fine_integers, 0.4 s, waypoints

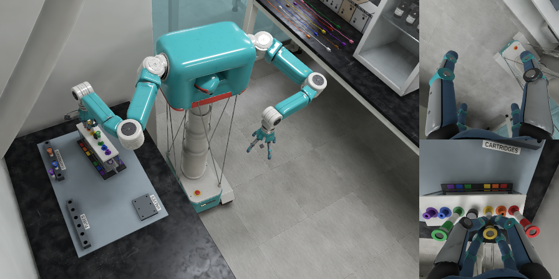R 20 -570 208, -4 -2 -100, -85 53 2, 12, tips 0 -11 123, 12 0 124, 0 14 124, -13 0 123. L 394 139 152, 0 0 -100, 0 -100 0, 126, tips 0 73 123, 73 0 123, 0 -73 123, -73 0 123. Base. Camera 1141 -642 1483, -52 33 -79, 44 89 9
2025,-57012,20811,14997,-27110,-11,1152,0,-1140,12331,1202,0,12443,0,1352,12386,-1255,0,12294,39370,13876,15201,-31411,32,31,12610,0,7273,12311,7281,0,12307,0,-7281,12308,-7281,0,12307,0,0,0

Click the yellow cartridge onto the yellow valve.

2047,-57045,20698,15010,-27113,-19,3548,0,-2255,12281,2445,0,12280,0,2508,12230,-2511,0,12234,39351,13837,15205,-31407,33,33,12610,0,7274,12311,7282,0,12307,0,-7282,12307,-7282,0,12307,-10,-1,0
